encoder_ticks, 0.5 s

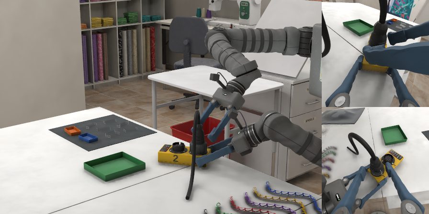R joints 94 22 -100 106 -160 81 60, 639 14 100, 72 17 -68, 23 -97 0, 64. L joints 28 18 -30 105 -163 68 -21, 645 23 25, 66 -57 -49, -65 -76 0, 74. Camera 1390 1412 661, -38 -88 -29, -92 40 -1
3116,2301,906,3251,227,2972,2731,64,2370,2253,1706,3246,190,2827,1804,74

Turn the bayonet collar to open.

3079,2280,906,3182,222,2927,2721,64,2370,2253,1706,3246,190,2827,1804,65
